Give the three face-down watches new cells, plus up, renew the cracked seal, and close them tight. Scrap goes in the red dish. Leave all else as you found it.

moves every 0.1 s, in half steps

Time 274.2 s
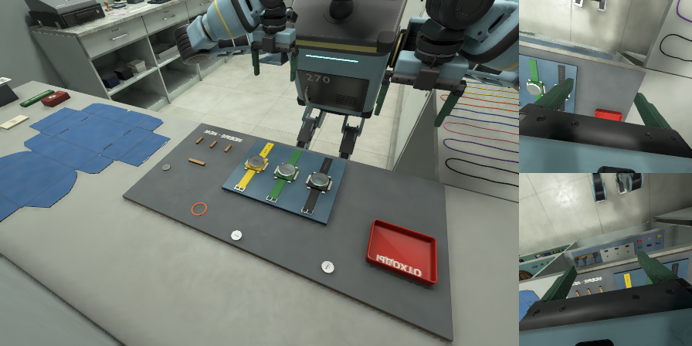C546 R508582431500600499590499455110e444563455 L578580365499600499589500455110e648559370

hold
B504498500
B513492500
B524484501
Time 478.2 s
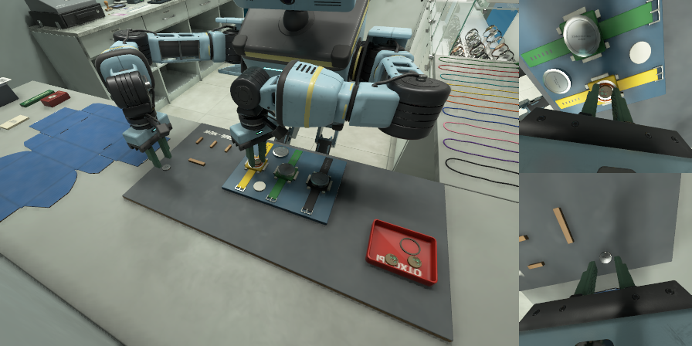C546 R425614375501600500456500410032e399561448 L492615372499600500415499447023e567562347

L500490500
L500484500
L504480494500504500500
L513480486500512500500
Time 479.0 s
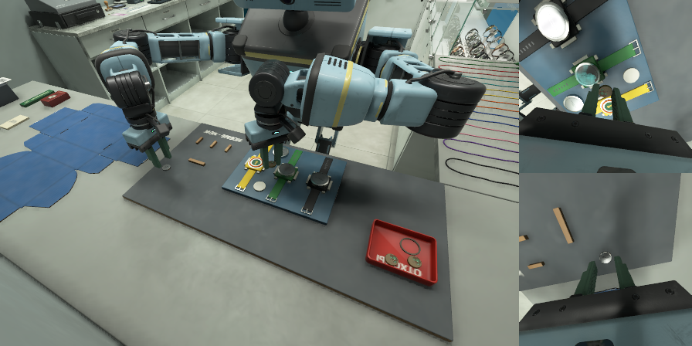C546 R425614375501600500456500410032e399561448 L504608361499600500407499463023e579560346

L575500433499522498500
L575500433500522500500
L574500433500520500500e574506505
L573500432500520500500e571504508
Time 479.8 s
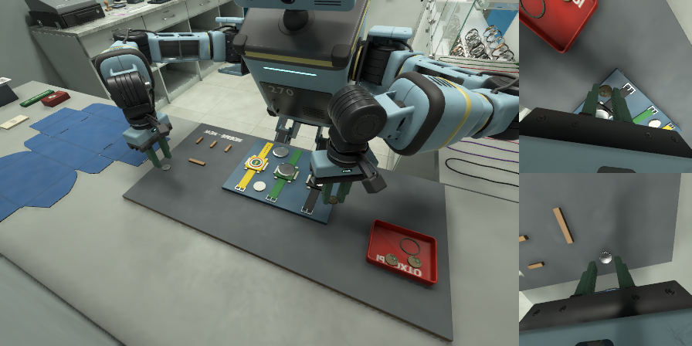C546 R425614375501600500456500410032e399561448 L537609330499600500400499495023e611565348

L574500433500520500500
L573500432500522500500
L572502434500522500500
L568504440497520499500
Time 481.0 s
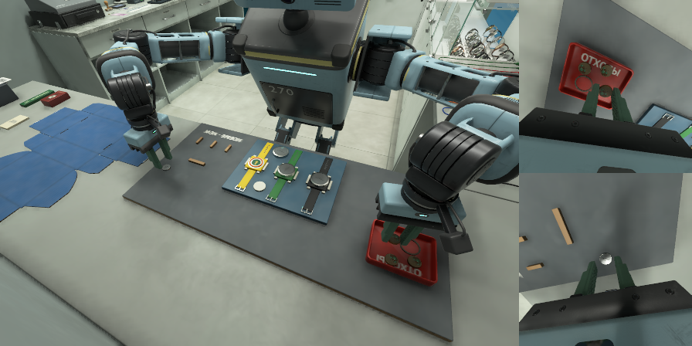C546 R426616375500600500456500410032e399561448 L560611308500600500403500525023e623568353

R502526499
R502520499
R500514500
R500510500
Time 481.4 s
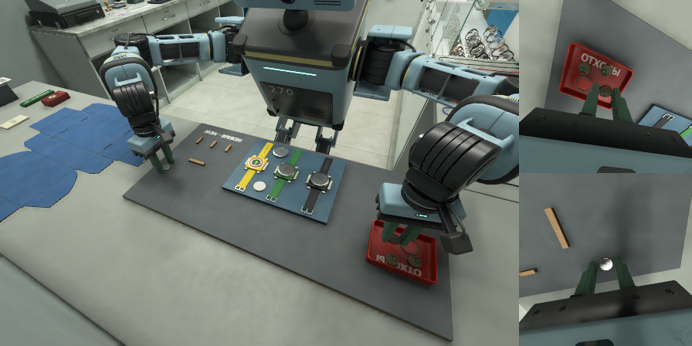C546 R426620375501600500456500410032e399563448 L560611308500600500403500525023e623568353

R500508500
R500506500
hold
hold
R500504500500500500493
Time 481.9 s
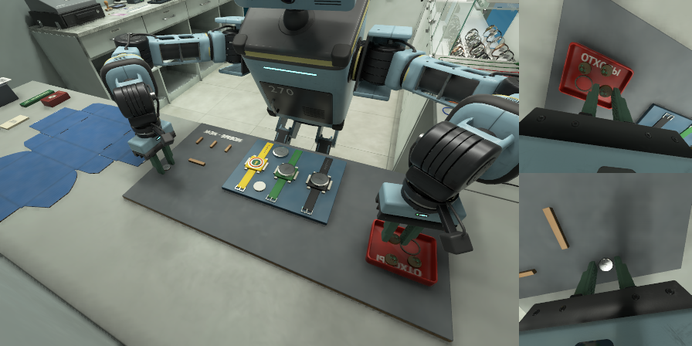C546 R426621375500600499456500410032e399564448 L560611308499600500403500525023e623568353

hold
hold
hold
R500504500502500499495
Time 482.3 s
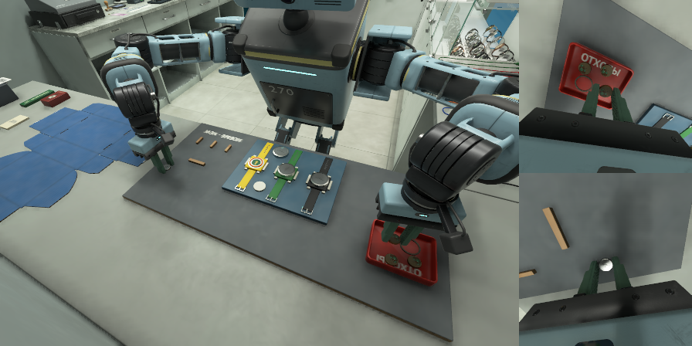C546 R426621374500600499456499410024e399564448 L560611308500600500403500525023e623568353

hold
L500502500
R501500502 L500514500
R501492502 L500530500
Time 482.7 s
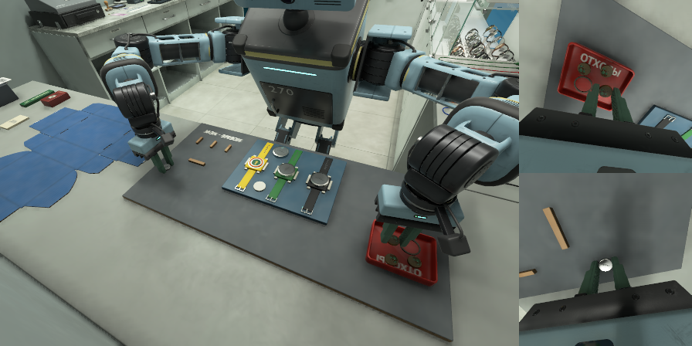C546 R426620375500600500456500410023e399564447 L560613308500600500403500525023e623568353

R506472499 L500532500
R514454498 L501528502
R539446499 L500520500
R565446498 L500512500
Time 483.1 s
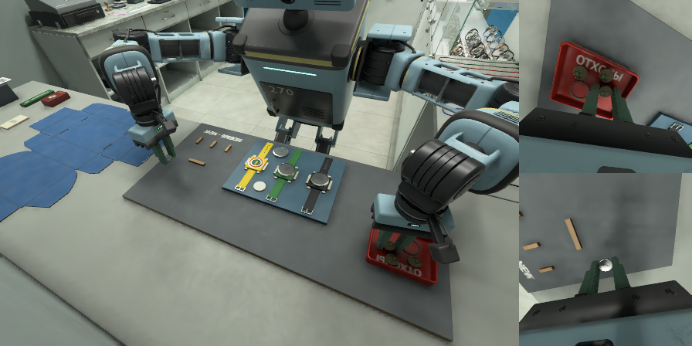C546 R432610374500600500456500410023e400560446 L560618308499600500403500525023e624570353

R584464497e525470467 L500508500
R594484496e528474464 L500508500500500500514
R599496497 L500504500500500500506
R600498494 L500502500
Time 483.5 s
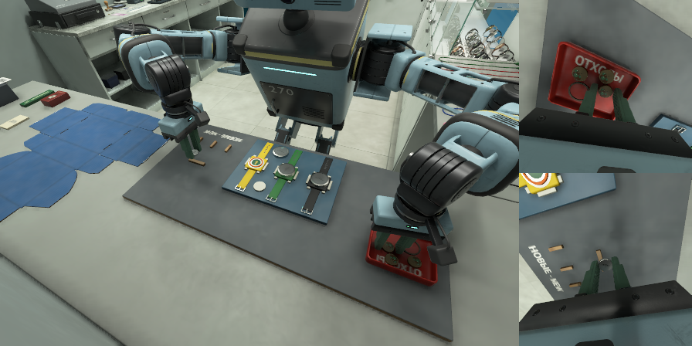C546 R453607373500600500456500410023e407555438 L560620308500600500403500525029e624571353

R600500494
R599500497
R599500497 L500494500
R599500497e554486453 L500486500
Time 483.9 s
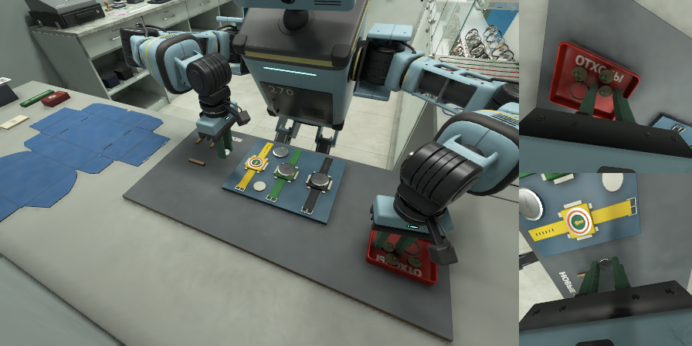C546 R475607372501600500456500410023e417553426 L560619308500600500403500525029e624571353

R592498497 L500478500
R584498497497500499500 L501472502
R562500497 L505464502
R540500498 L512456503
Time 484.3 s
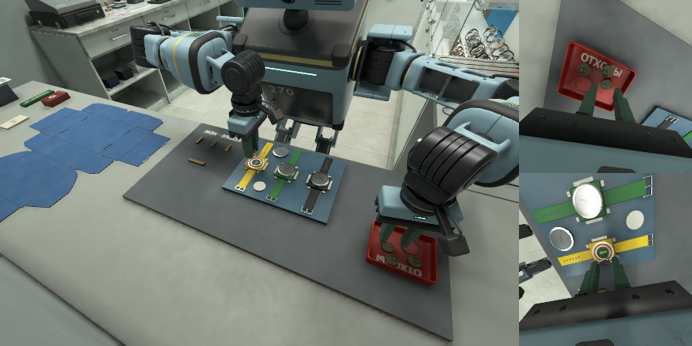C546 R491607371501600499456500410023e428551418 L561612309500600500403500525029e624569353

R519500498 L529454507500498500500
R506500499 L544458511
L542476512
L532492508
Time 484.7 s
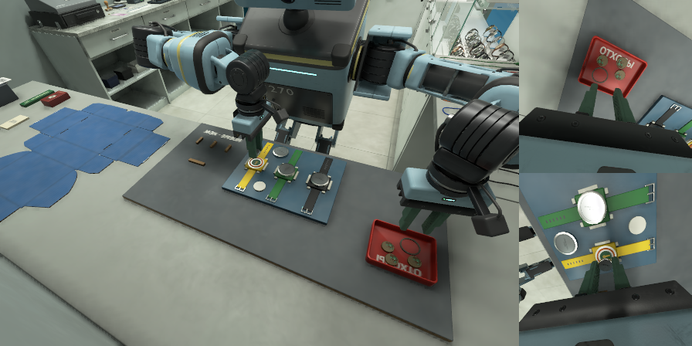C546 R493607371501600499456500410023e429551417 L569605311499600499403500524029e630567356

L517498504
hold
hold
hold
R500514500
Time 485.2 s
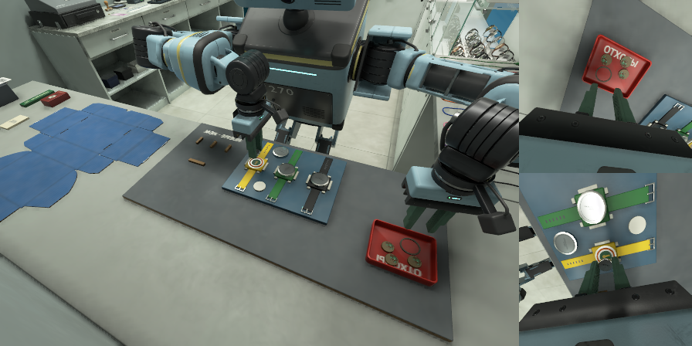C546 R493607371501600499456500410023e429551417 L570604311500600499403500524029e631567357

R500526500
R500528500
R500524500
R500518500
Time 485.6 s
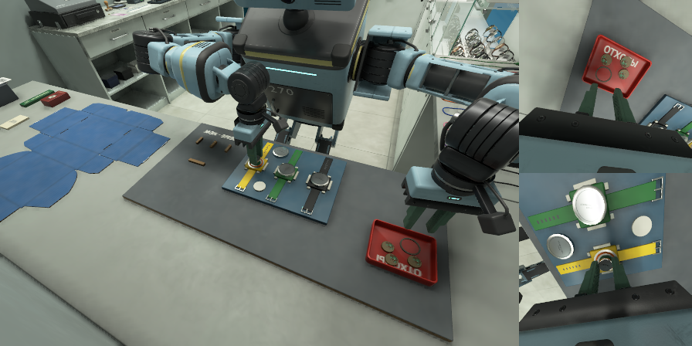C546 R493613371501600499456500410023e429554416 L570604311500600499403500524029e631567357

R500510500
R500506500
R500506500500500500515
R500504500500500500506
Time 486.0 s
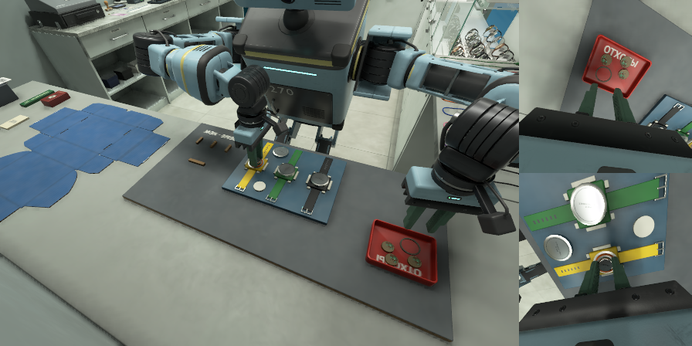C546 R493614371501600499456500410030e429555416 L570604311500600499403500524029e631567357

hold
hold
R500500500500506500500
R500500500500544500500
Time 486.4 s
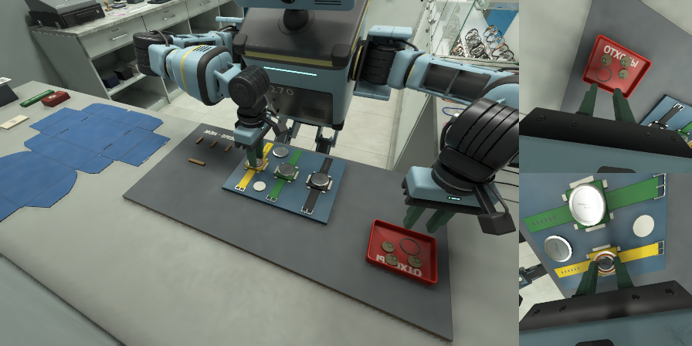C546 R493614371501600499450500413029e429555416 L570604311500600499403500524029e631567357

R500500500502582499500e503484503
R500500500502598499500
R500500500500602500500
R500500500500604500500
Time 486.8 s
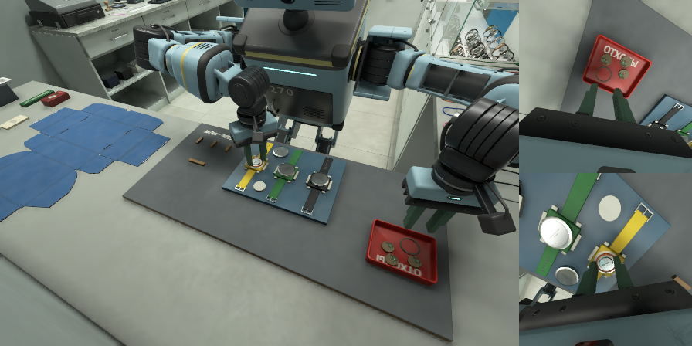C546 R493614371501600499405501470029e430552416 L570604311500600499403500524029e631567357

R498500501502604499500e506478504
R500500500502602499500
R500500500501594502500
R496500502501558502500
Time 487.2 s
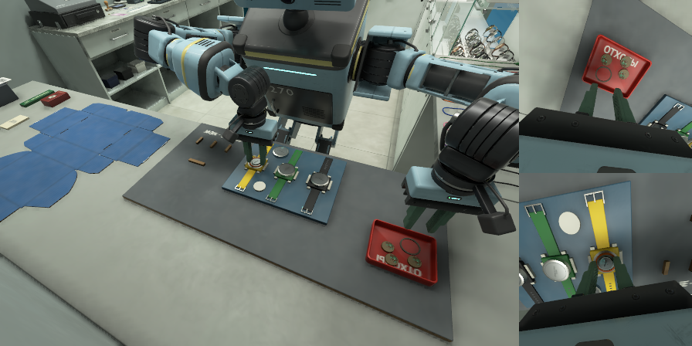C546 R493614371501600499408501540029e431547417 L570604311500600499403500524029e631567357

R494500502500520500500
R500500500
R507498497
R507494497
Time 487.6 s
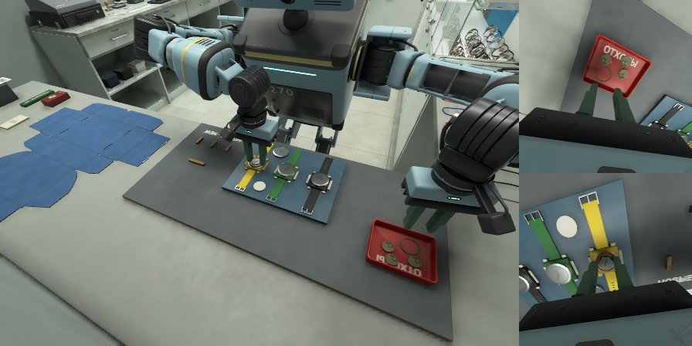C546 R493614371501600499410501544029e431547417 L570604311500600499403500524029e631567357

R502488499
R496482502
R496478502
R498486501
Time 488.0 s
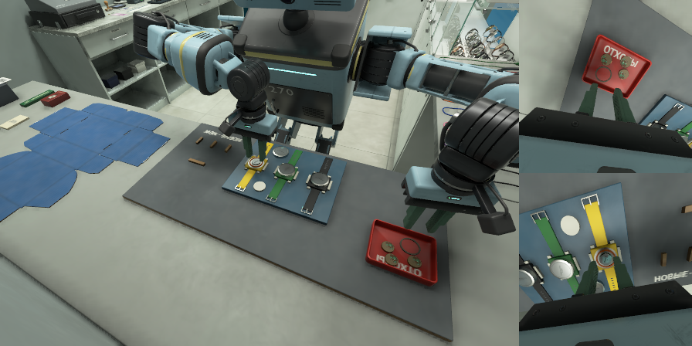C546 R493610371501600499410501543029e431545418 L570604311500600499403500524029e631567357

hold
hold
R487490501 L485500506500486500500
R470478502 L468500516500470500511e487492495
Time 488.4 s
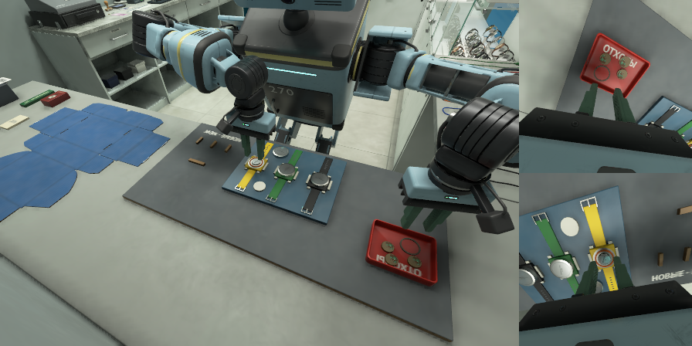C546 R491608371501600499410501543029e430545418 L568605312499600500401500517031e631567357

R443474505 L443500529500466500500e477488488
R419476509 L425500539500466500500
R403486512e442498551 L412500544500466500500
R396496510e440504557 L407500547500466500500
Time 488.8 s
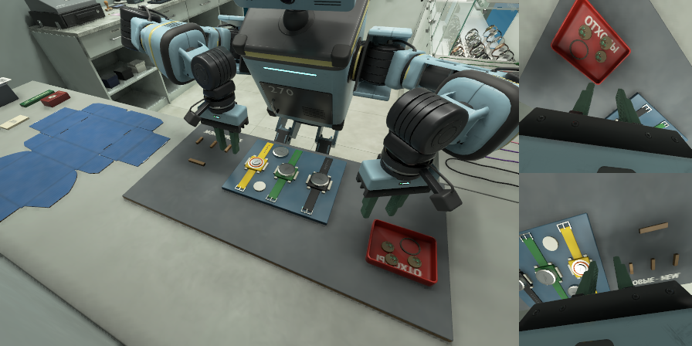C546 R472604374501600499410501543029e420544428 L551605321500600499400500490040e623565353

R395500508e443512555 L405500548500468500500
R396500510e448514555 L405500548500468500500
R394500511e454512555 L405500548500466500500
R394500511 L405500548500466500500
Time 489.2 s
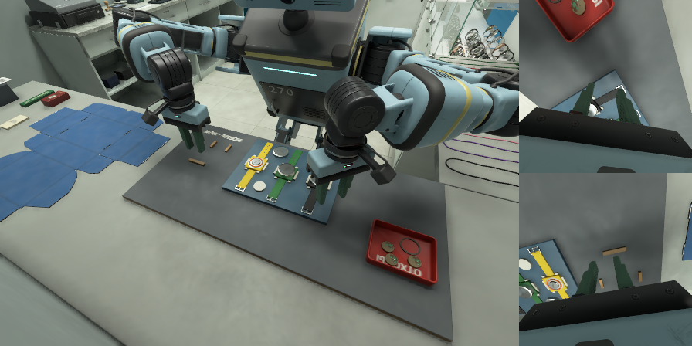C546 R449604376501600499410501543029e408547440 L530605332500600499406500466040e608562348

R399500509 L407500547501466502500
R407502507 L407500547501466502500
R431502506 L407504547500466500500
R456500504 L407512547500466500500e412488499
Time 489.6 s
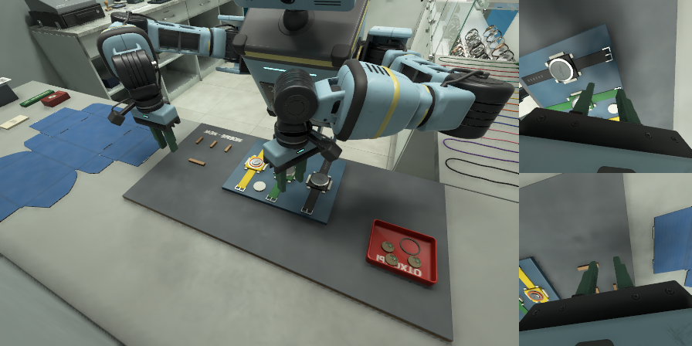C546 R431605378501600499410501543029e402550449 L510605343500600500418500442040e590561345

R478498501 L414524544501466502500
R494500501 L425530539501466502500
L447530527500466500500
L466522517500468500500
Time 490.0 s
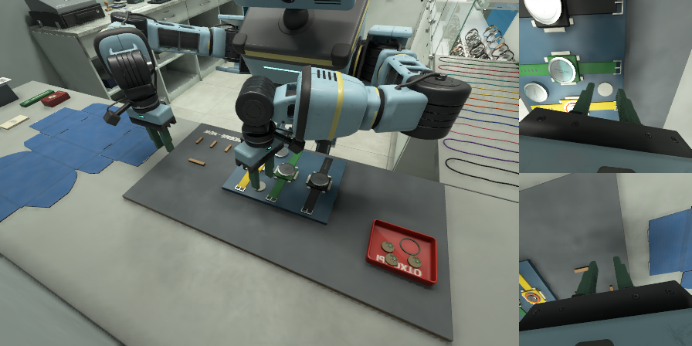C546 R429605378501600499410501543029e401550450 L495611351500600500436500423040e574561346

L484512509501482502500
hold
hold
L500500500500500500500
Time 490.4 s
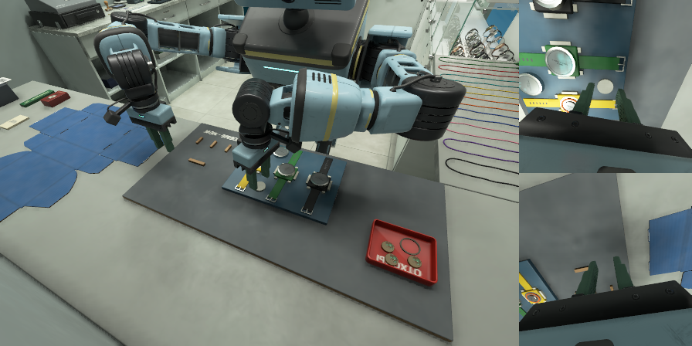C546 R429605378500600499410501543029e401550450 L494612352499600500440500420040e572562346

L500500500
hold
L502502499
L500512500
L498522501
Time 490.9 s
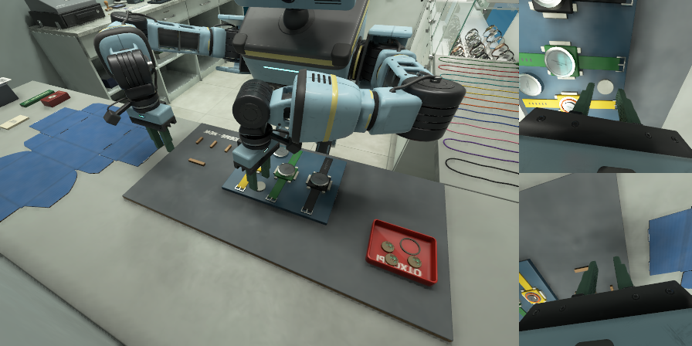C546 R429605378500600499410501543029e401550450 L494613352499600500440500420040e572562346

L498522501
L500518500
L501512502
L500508500
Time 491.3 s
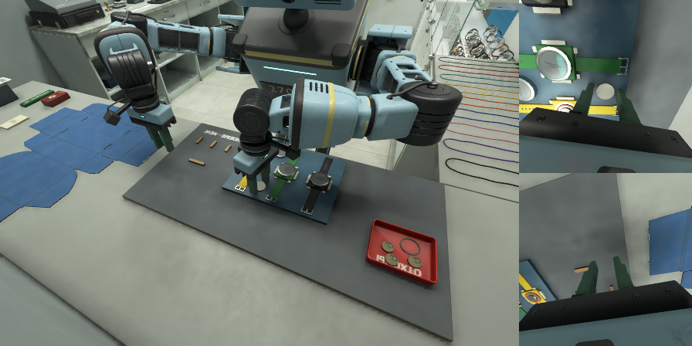C546 R429605378500600499410501543029e401550450 L494617352499600500440500420040e572564346

L500504500
hold
hold
L500502500500500500488
hold
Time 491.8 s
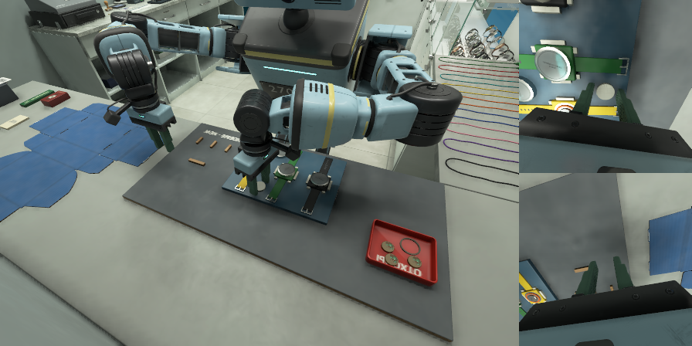C546 R429605378500600499410501543029e401550450 L494618352499600500440499420036e572564346

hold
hold
L500500500
L500496500
L498490501
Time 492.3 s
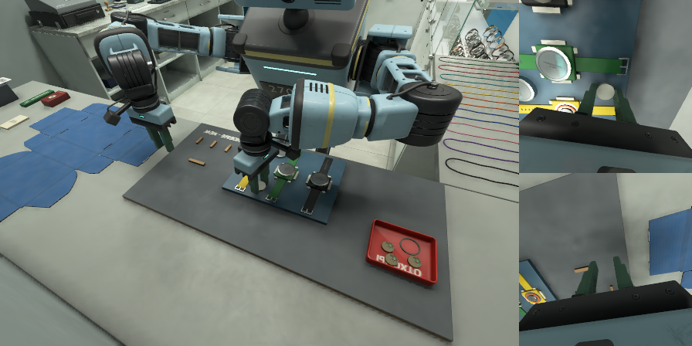C546 R429605378500600499410501543029e401550450 L494617352499600500440500420031e572564346

L499474507500504500500
L499460518500508500500
L496456541500508500500
L492462562500508500500
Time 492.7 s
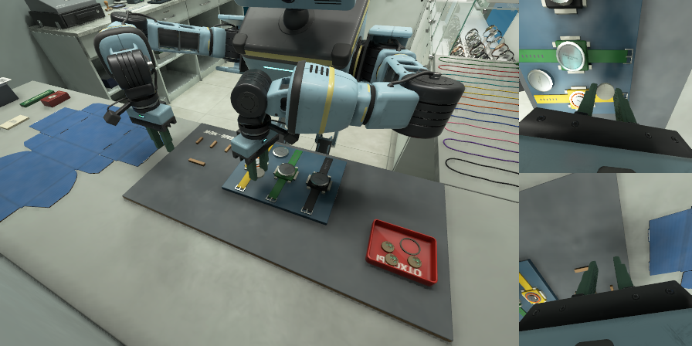C546 R429605378500600499410501543029e401550450 L493609358499600500436499423031e571560347

L490478572500510500500
L493492569500510500500
L494498553500508500500
L495498535500508500500
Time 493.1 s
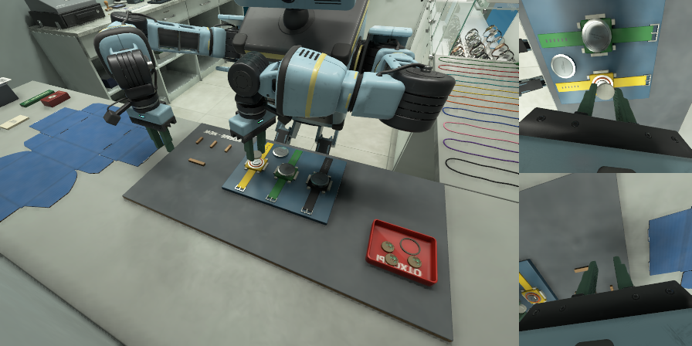C546 R429605378500600499410501543029e401550450 L492607372499600500431499428031e567558348

L498500516
L500500504502502499500
hold
hold
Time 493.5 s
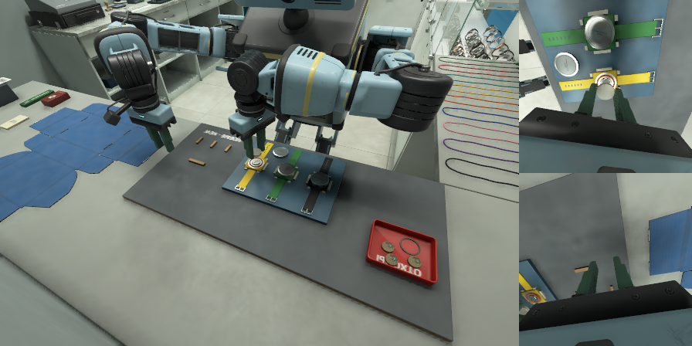C546 R429605378500600499410501543029e401550450 L492607373499600500430500429031e566558348

L500514500
L497528499
L499530498
L500524500e500502500
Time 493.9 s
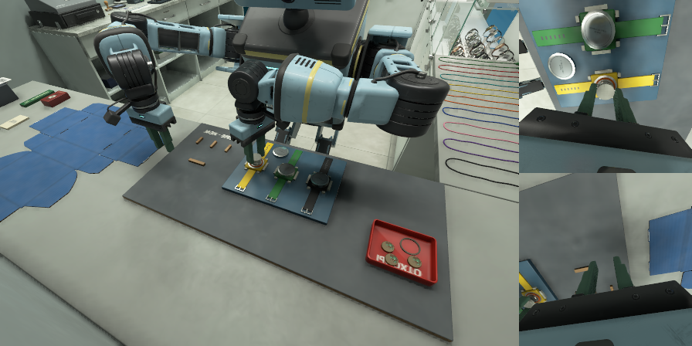C546 R429605378500600499410501543029e401550450 L492612373499600501430500429031e566560348

L500516500
L500510500
L500508500
L500506500500500500504
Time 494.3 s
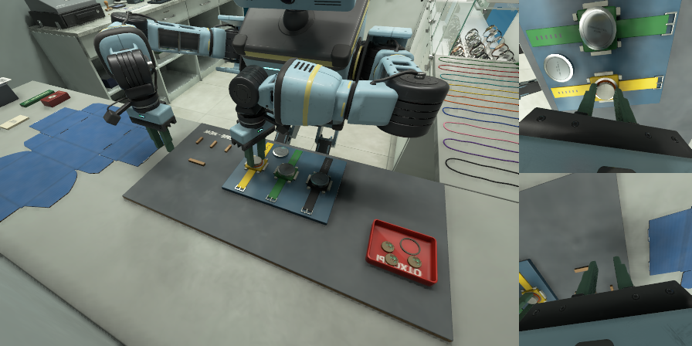C546 R429605378500600499410501543029e401551450 L492614373499600500430500429031e566561348

hold
L500502500
L499500498
L497500497
L500500500
